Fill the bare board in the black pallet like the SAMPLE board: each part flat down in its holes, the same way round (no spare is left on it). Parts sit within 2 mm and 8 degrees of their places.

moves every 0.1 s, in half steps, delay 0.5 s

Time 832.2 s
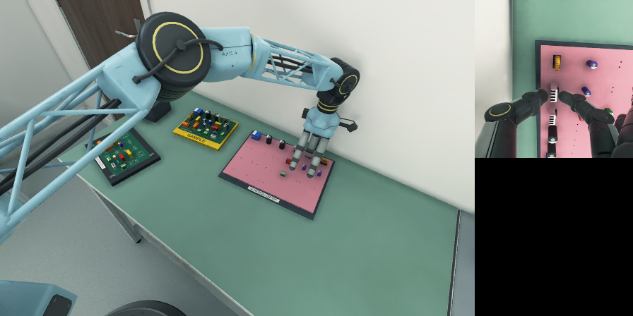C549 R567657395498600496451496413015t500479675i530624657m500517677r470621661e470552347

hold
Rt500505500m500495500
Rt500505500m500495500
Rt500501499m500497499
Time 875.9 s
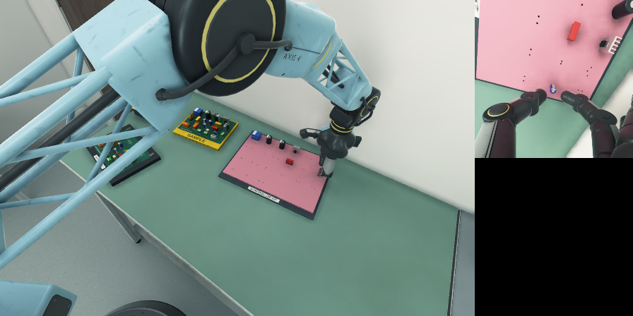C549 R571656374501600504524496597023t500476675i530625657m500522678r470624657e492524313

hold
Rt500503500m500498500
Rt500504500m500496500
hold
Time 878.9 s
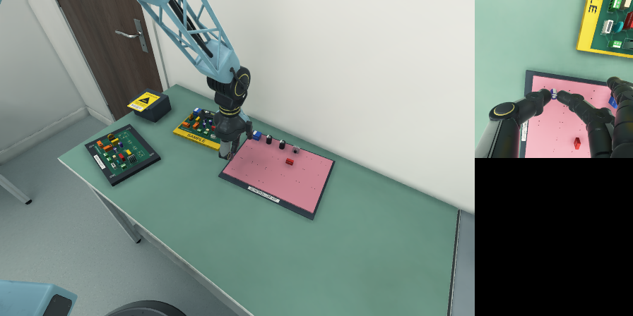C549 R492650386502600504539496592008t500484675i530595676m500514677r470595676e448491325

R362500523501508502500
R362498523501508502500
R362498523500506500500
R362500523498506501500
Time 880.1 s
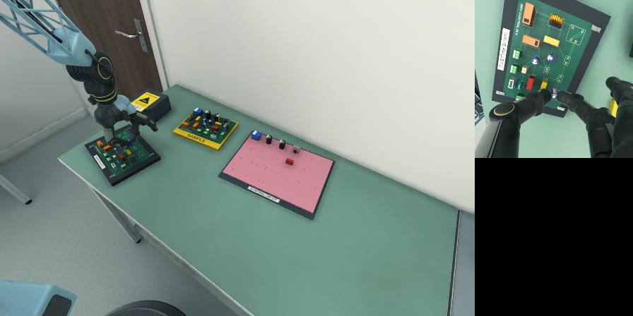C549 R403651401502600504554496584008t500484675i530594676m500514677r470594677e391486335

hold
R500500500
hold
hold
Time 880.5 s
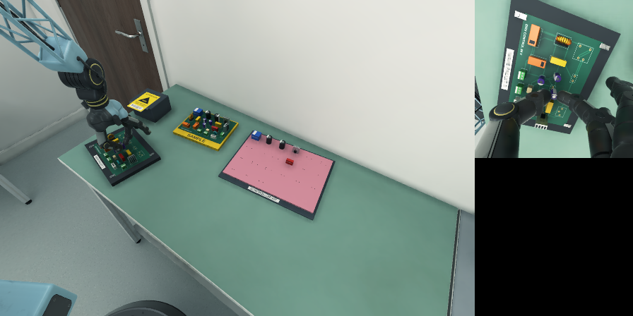C549 R397656402502600504555496583008t500484675i530594676m500514677r470594677e387490338

R499502498500502500500
R499504496
R501506497
R500506500502500499500
R500506500
R499506498
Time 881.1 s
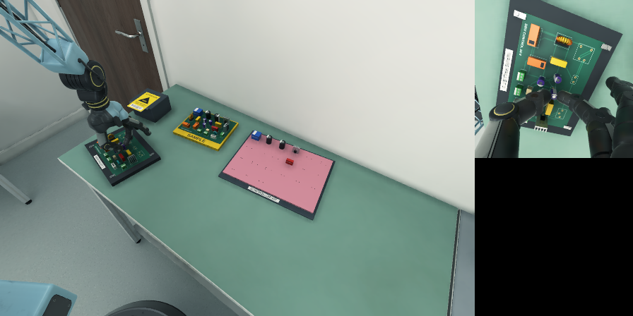C549 R397657402501600504555496583008t500484675i530594676m500514677r470594677e388490338

R500506500
R500506500
hold
R500502500
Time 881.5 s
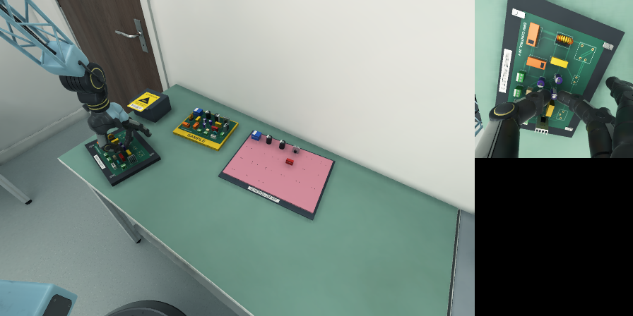C549 R397659402502600505556495583008t500484675i530594676m500514677r470594677e387491339

hold
hold
R500500500
hold
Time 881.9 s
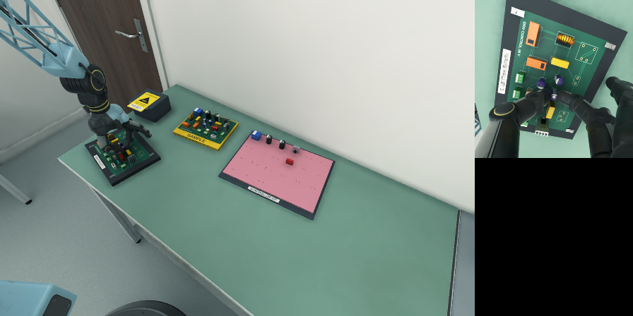C549 R397660401502600505556495583007t500484675i530594676m500514677r470594677e387491339

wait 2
Rt500504498m500494498
R500502500t500501500m500499500
Rt500499500m500501500
hold
Rt500499500m500501500
R500498500t500499500
R500490500t500495500i500504498m500504500r500504498
R502478499t500491500i500516492m500508500r500515492
R507462500500498500500t500491500i500520489m500509500r500517491
R522452500500494500500i500516490r500516490
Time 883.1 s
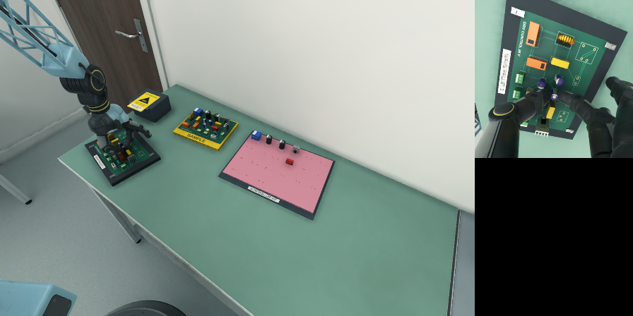C549 R396660401502600505556495583010t500483676i530594676m500516678r470594677e387491340

R553464501500484500500i500514490r500516489
R587484498499474498500i500510493r500513490
R610496500502468499500t500499500i500507495e565498501
R619500499502466499500i500504496r500503497e557504503
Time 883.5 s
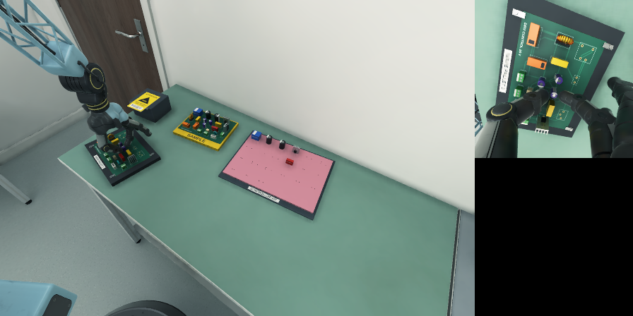C549 R397657401502600505556495583018t500478676i530599674m500520678r470599674e387490338

R620500498502466499500r500504496e566506502
R619500499502466499500i500502498e583506496
R616500499503466501500i500502499e593506492
R613500498503466501500r500505496e595508488
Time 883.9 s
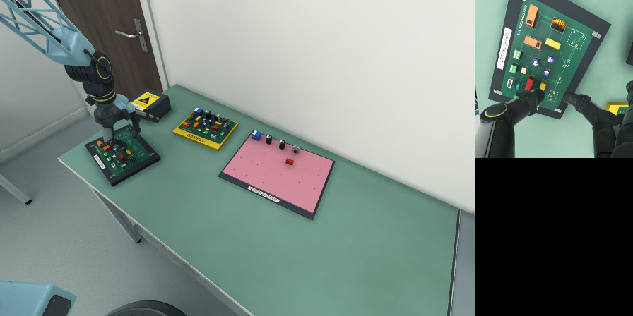C549 R405650401502600505548495587030t500473676i530618662m500526678r470619662e395485334

R613500498503468498500e596512486
R616500499503468498500r500503497e595516481
R618500498503466501500e596520478
R620500498503464501500
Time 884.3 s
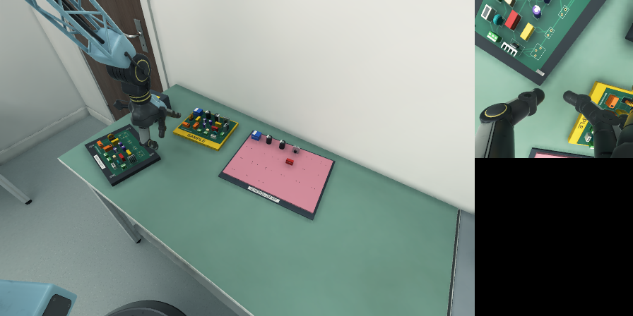C549 R434650401501600507520493598031t500472676i530624657m500526678r470621660e411486334

R624500500503464501500
R630500499503464501500r500499501
R637500497504462502500
R639500498504460502500
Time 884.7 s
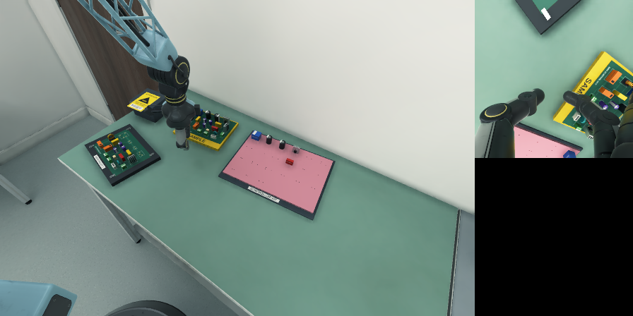C549 R459650401500600509495491599031t500472676i530625657m500526678r470625656e432489331

R642500498506458501500
R643500500504458499500
R645500499503458501500
R640502499504460502500
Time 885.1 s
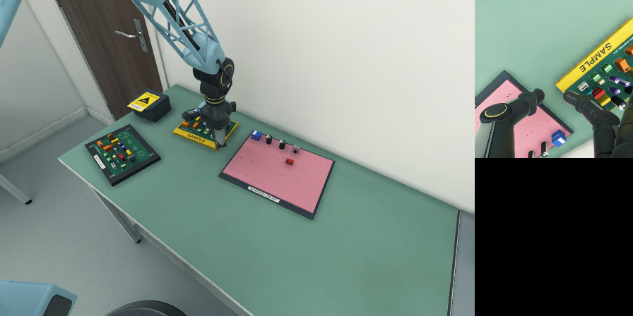C549 R486650401496599509467490594031t500472676i530625657m500526678r470625656e453495326

R633502499504462502500
R623502499503464501500
R595506500502472499500
R565510501502482499500
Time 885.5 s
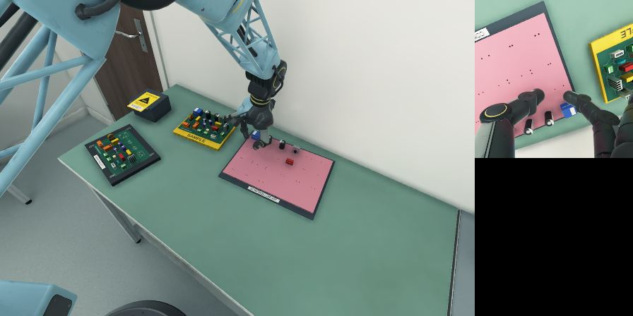C549 R517650401492599510439487578031t500472676i530625657m500526678r470624657e475508319

R530508502502492499500
R508506502
hold
R498502501
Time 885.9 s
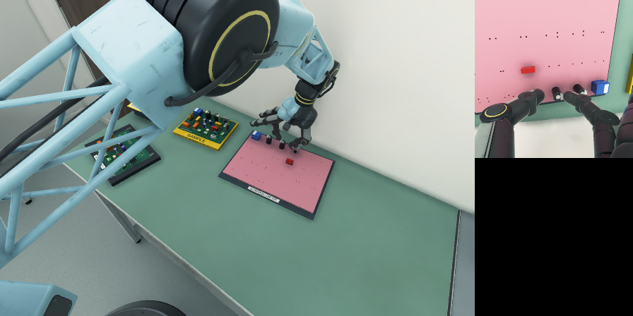C549 R547650400487599508419484556031t500472676i530625657m500526678r470624657e492528315

hold
hold
R498508501
R501518502
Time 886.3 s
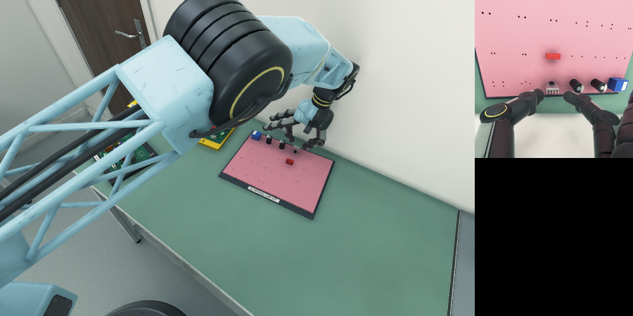C549 R556652400486599508414484549031t500472676i530625657m500526678r470624657e496537316

R501522502
R500520500
R500514500
R500510500
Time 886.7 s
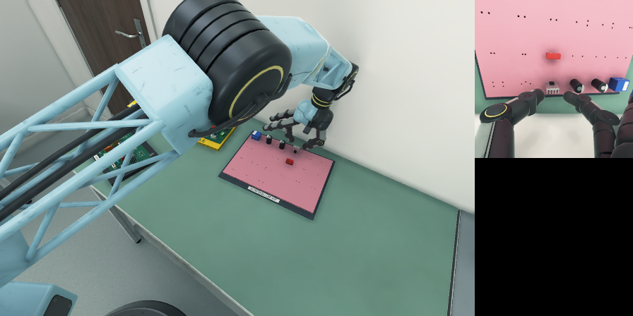C549 R556652400486599508414484549031t500472676i530625657m500526678r470624657e496537316

hold
hold
R500500500
hold
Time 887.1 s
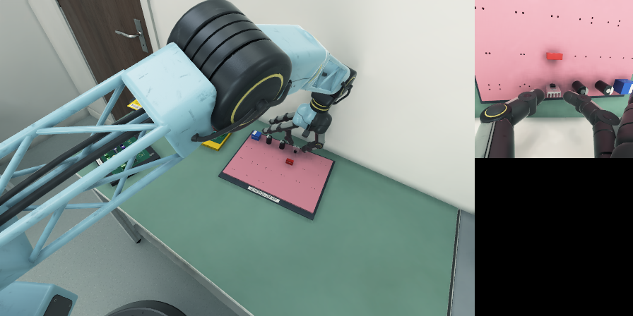C549 R556656401486599507414484549031t500472676i530625657m500526678r470624657e496539317

Rt500502500m500499500
Rt500505500m500496500
hold
Rt500505500m500496500
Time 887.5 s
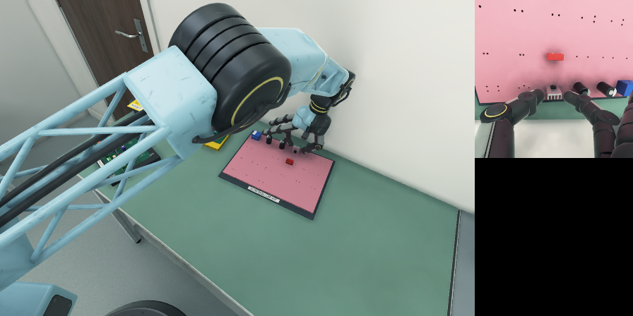C549 R556658401486599508414484549031t500472676i530625657m500526678r470624657e496540317

Rt500505500m500496500
Rt500505500m500496500
Rt500502499m500496499
Rt500504498i500497503m500492497r500495504
R498498501t500506497i500492507m500488495r500493506
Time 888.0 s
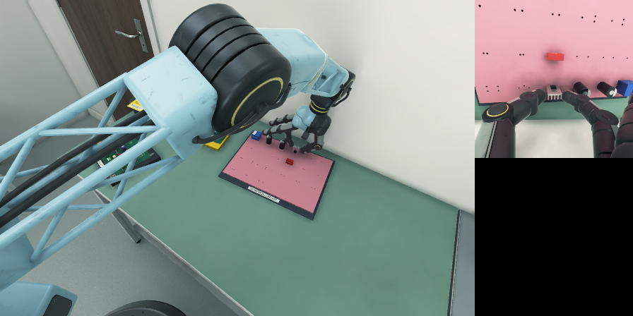C549 R556658401486599508414484549025t500475676i530625657m500523678r470624657e496540317

R498496501i500491508m500489496r500492506
R500492500t500508498i500491507m500489497r500492506
R499484498i500491507r500492506
R499472498i500492505r500492505
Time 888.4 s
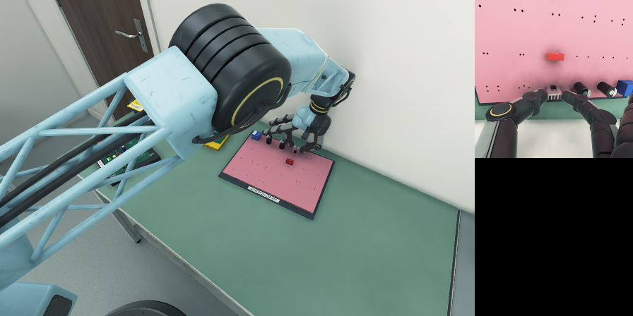C549 R556658401486599508414484549021t500478676i530625657m500522678r470624657e496540317

R493448500i500493504r500492505
R478430500t500507497i500496503r500492505
R445438500500502500500i500493504r500492505
R413460499500506500500i500494503r500492505
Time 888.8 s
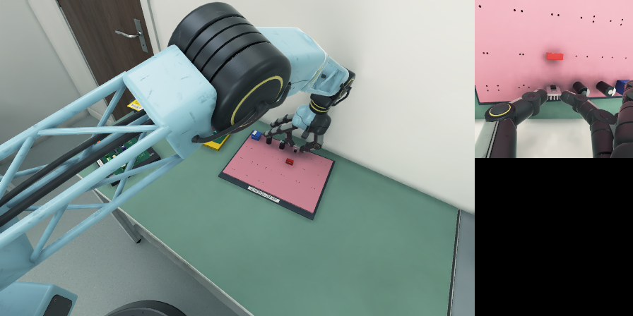C549 R556657401486599508414484549020t500478676i530616665m500521677r470616664e496540317

R385480499498508501500i500501499r500493503
R366492496498508501500
R357498497499508503500
R356498498499510503500r500498501
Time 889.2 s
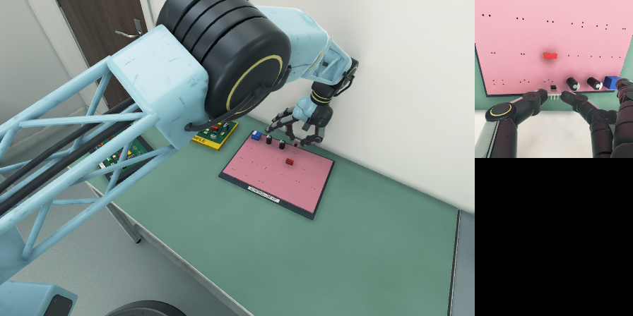C549 R554647401487599508414484549019t500478676i530607670m500521678r470606671e494532315

R360498498498510501500
R357498497498508501500
R357498497499508503500
R359500496499510503500
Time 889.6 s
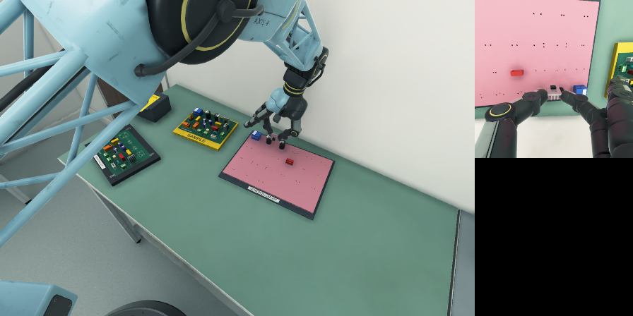C549 R534642400487599508417485553019t500478676i530600675m500521678r470597675e484512313

R359500496501510502500
R357498497500508500500
R357498497498508501500
R359500499498508501500
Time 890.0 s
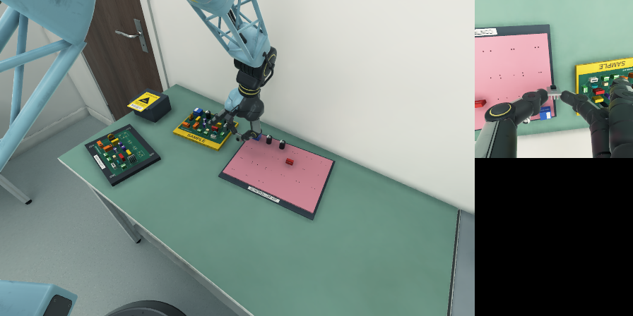C549 R499642400488599509421485560019t500478676i530603673m500521678r470595676e470498314

R360500498499508503500e419472522
R359502496499510503500e417476523
R362518497500510500500e423490528
R372534497500508500500e430504536
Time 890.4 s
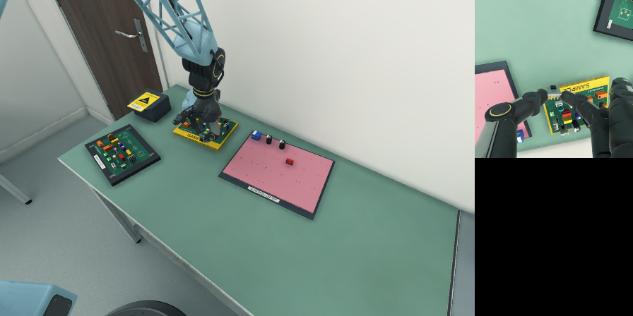C549 R467642399489599511426484565019t500478676i530603673m500521678r470595676e455488317

R401548498e448518541
R434552498498502501500
R468540499
R490522499501502502500
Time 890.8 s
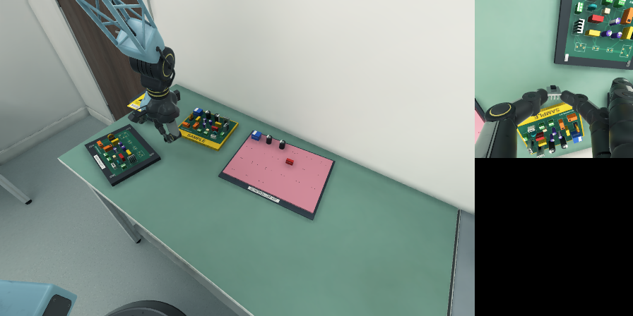C549 R436642398488599511431484571019t500478676i530603673m500521678r470595676e437482321

hold
hold
R501500502
hold
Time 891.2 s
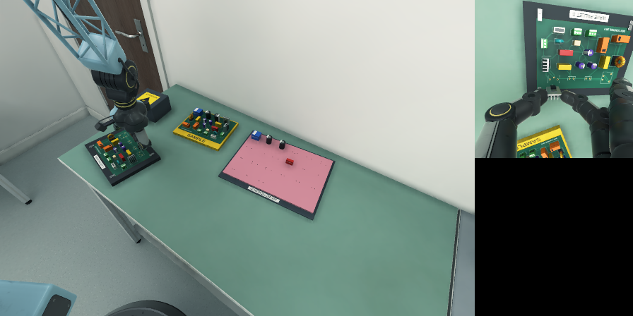C549 R414651398489599511434485574019t500478676i530603673m500521678r470595676e424485330

R500500500
hold
R500500500499500498500
R500502500498500497500
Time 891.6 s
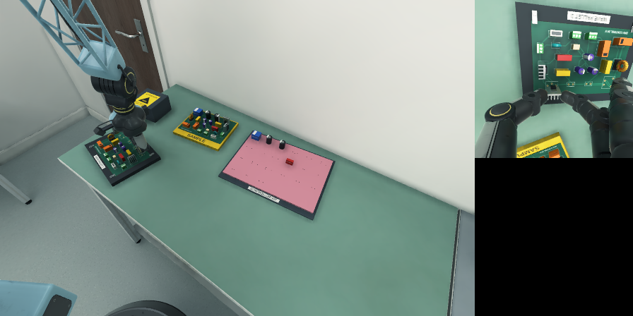C549 R413654398489599512435484574019t500478676i530603673m500521678r470595676e424486332

R498504501498500497500
R498506501
R500508500
R502506499
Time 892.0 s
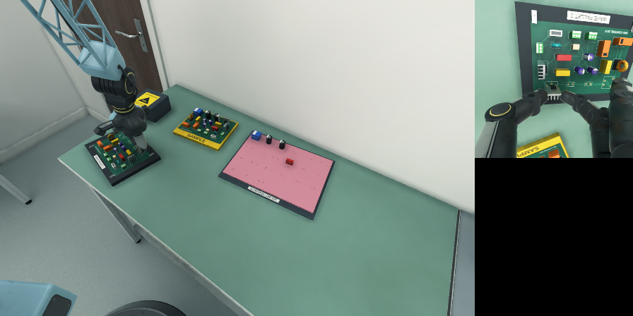C549 R413654398489599512435484574019t500478676i530603673m500521678r470595676e425486332

R502506499
R500506500
R500506500
R500502500
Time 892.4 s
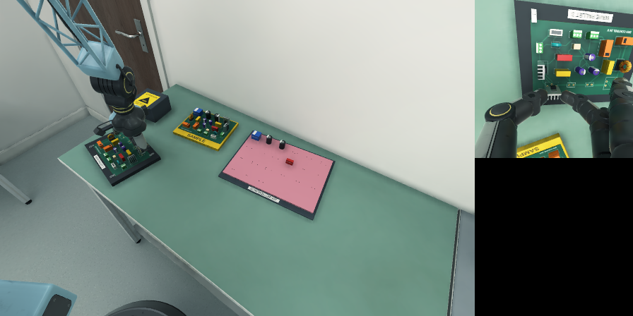C549 R413655398490599510435486574019t500478676i530603673m500521678r470595676e422487333

hold
hold
hold
Rt500503499i500502499m500494498
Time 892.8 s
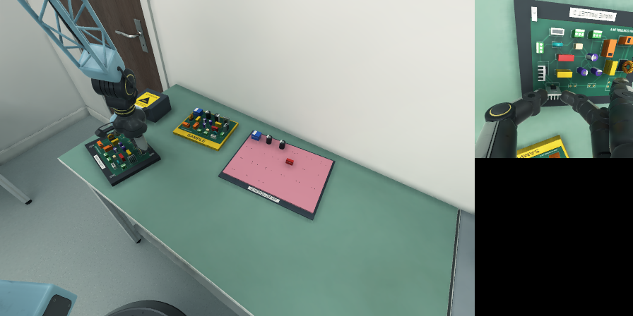C549 R413657398490599510435486574019t500478676i530603673m500521678r470595676e422488334

Rt500501500i500501500m500499500
Rt500499500m500501500
hold
Rt500499500i500499501m500501500
R500498500t500498500i500500501m500501500r500502499
R500488500t500494500i500503498m500505500r500505497
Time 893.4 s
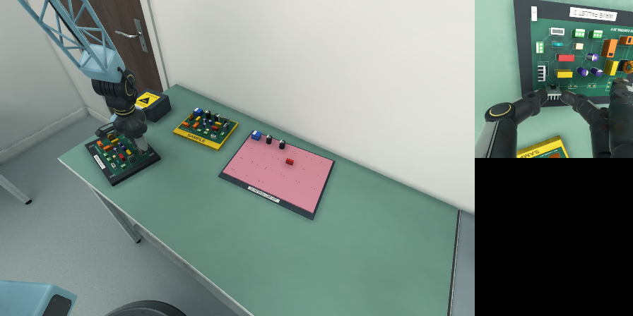C549 R413657398491599510435486574020t500478676i530603673m500521678r470595676e422488334

R502476499t500494500i500509494r500516491
R510458501i500517488m500503500r500517490
R525448503i500514490r500516490
R560460509500502500500i500507495r500513491
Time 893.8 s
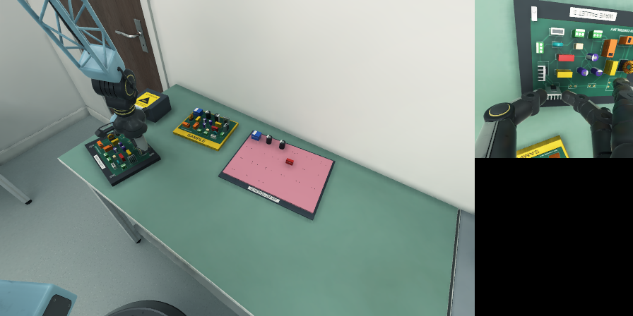C549 R413657398491599510435486574023t500477676i530604673m500523678r470595676e422488334

R597482513497506499500i500511490r500510493
R626496518497506499500i500510492r500508494
R642500520499506498500i500509492
R647500517499508498500i500508493r500502498
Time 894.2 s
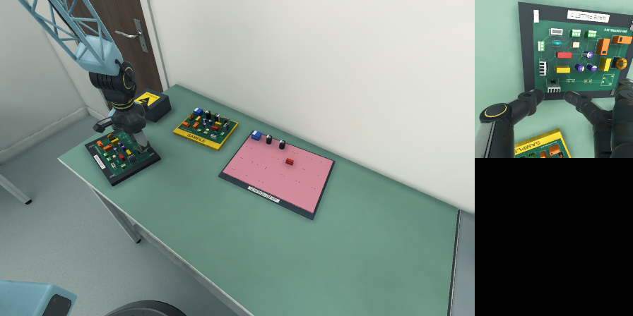C549 R414650398491599511435486574033t500471676i530612668m500527678r470610668e422485331

R648500518499508498500i500505496
R646502520500506500500
R646500520499506498500r500503497
R647500517499508498500e557540503
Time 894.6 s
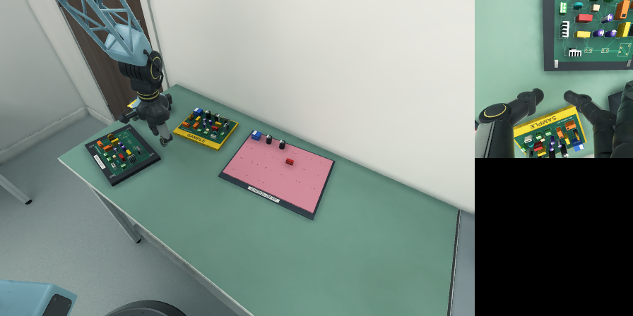C549 R437646401492599510437487577034t500471676i530619662m500527678r470623658e432484326

R645500518501508497500
R646502520501508497500
R646502520499508498500
R643502519499506498500
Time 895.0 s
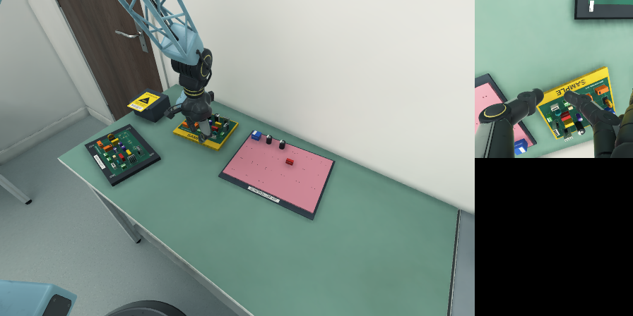C549 R470646406492599509441488580034t500470676i530625657m500527678r470622660e448491325

R635506517501506497500
R607518514501506497500
R573528510
R537526505
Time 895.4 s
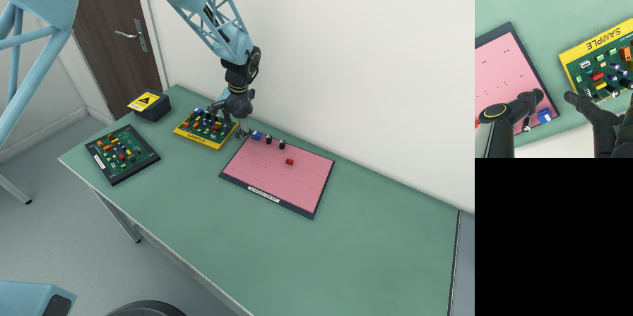C549 R502646410494599508446489583034t500470676i530625657m500527678r470622659e462502326

R513516501
hold
R498502501
hold
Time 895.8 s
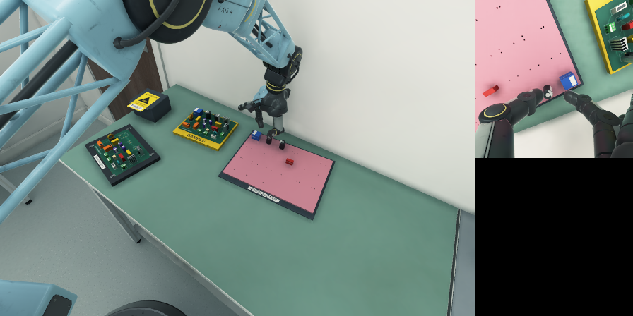C549 R528649413494600508449490586034t500470676i530625657m500527678r470622659e474517328

hold
R499508498t500502500m500498500r500503497
R499518498500498500500t500503499i500499501m500496499r500502498
R499522498t500506499i500495504m500492498r500499500
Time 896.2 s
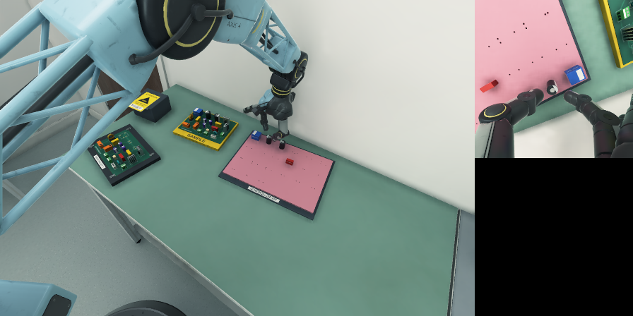C549 R532652414495600508449490586034t500470676i530625657m500527678r470622659e477522329

R500520500500498500500t500501500i500499500m500499500r500503497
R500514500i500501499r500503497
R500510500m500503501r500506494
Rr500503497
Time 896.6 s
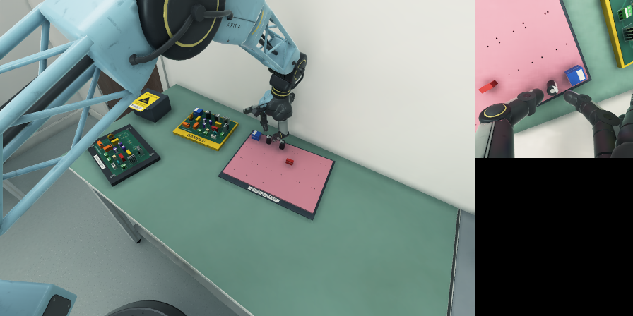C549 R531653414495600508449490586033t500471676i530625657m500527678r470622659e477522329

hold
R500500500r500503497
Rr500503497
Rt500501500m500499500r500507493
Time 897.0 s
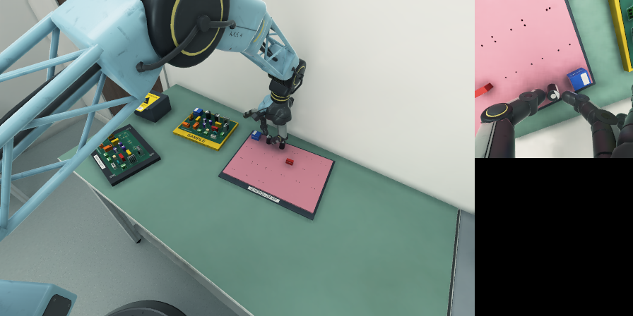C549 R531657413495600508448490585027t500473676i530624657m500524678r470619662e478525330

Rt500505500m500495500
hold
Rt500505500m500495500
Rt500505500m500495500
Rt500501499m500498499r500506495
Rt500503499i500497503m500494498r500504496
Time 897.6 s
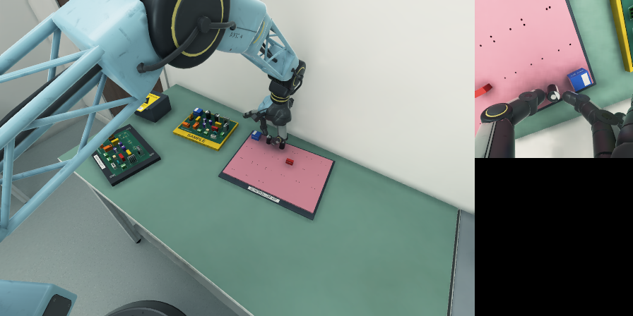C549 R531658413495600508448490585027t500473676i530625657m500524678r470617663e478525330

Rt500506498i500493506m500489496r500499501
R500496500t500507498i500493506m500489496r500493506
R500486500t500508497i500492506m500489496r500492506
R497472499500502500500i500492506m500489496r500492506
R490446499500506500500i500492506r500492506
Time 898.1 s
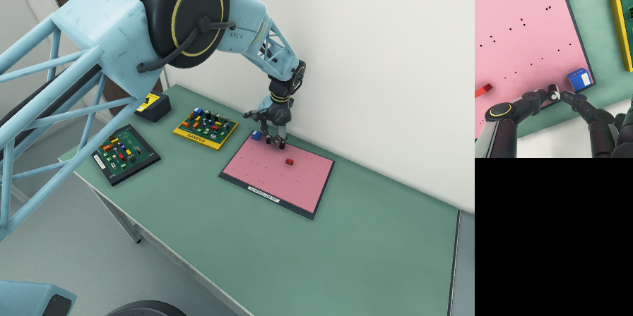C549 R531658413495600508448490585019t500478676i530625657m500520679r470620661e478525330

R480426499500516500500i500492505r500492505
R450434497500538500500i500492505
R419458496500560500500i500492505r500497502
R403480494498572501500i500492505r500495503
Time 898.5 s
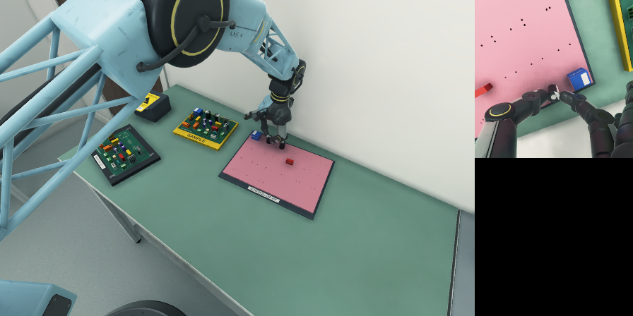C549 R531657414495600508448490585017t500478676i530617663m500519678r470616664e478525330

R400492493498578501500
R400500493498578501500i500497501r500497501
R401500495498576501500r500498501
R404498496500574500500i500499500r500498501
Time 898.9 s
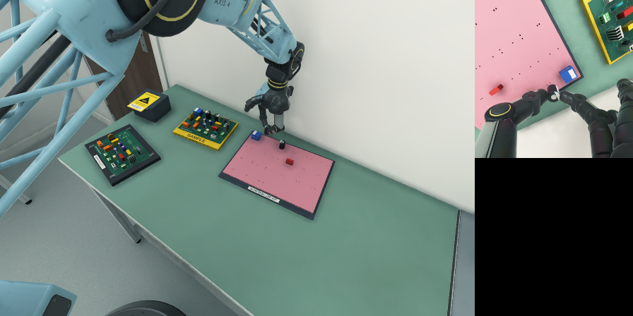C549 R526644413496599509462490592017t500478675i530607670m500519678r470606671e471513328

R406500494500572500500i500497501r500496502
R407500493498572501500
R409500495498570501500i500496502
R410500497498568501500
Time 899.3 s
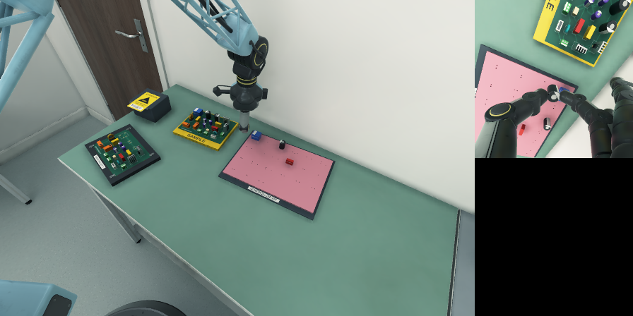C549 R505641412502599510518490598017t500478675i530599675m500519678r470602674e452500332

R411500496497570499500
R411500496497570499500i500499500r500498500
R409500495500570500500
R409500495500570500500r500498501
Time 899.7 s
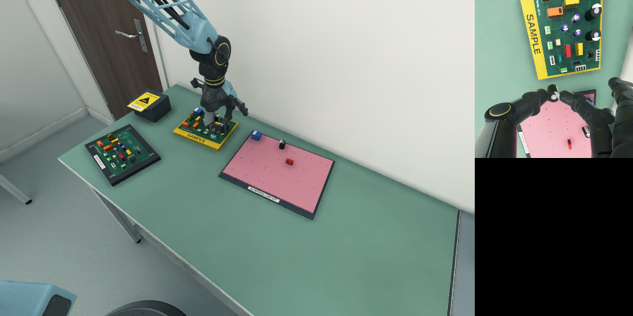C549 R484641410506599508568490572017t500478675i530597675m500519678r470598675e430493337

R409500495497572499500
R405502497497574499500e392520506
R402502497500574500500e396520501
R401500495500576500500
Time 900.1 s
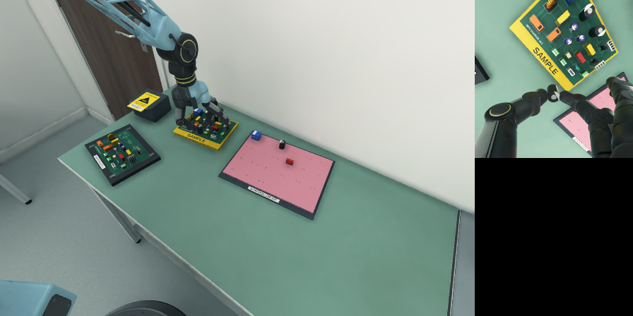C549 R464641409509600503596490527017t500478675i530594677m500519678r470597676e408492341

R403500494500578500500
R401500495500578500500
R401502495498578501500
R411512496498570501500
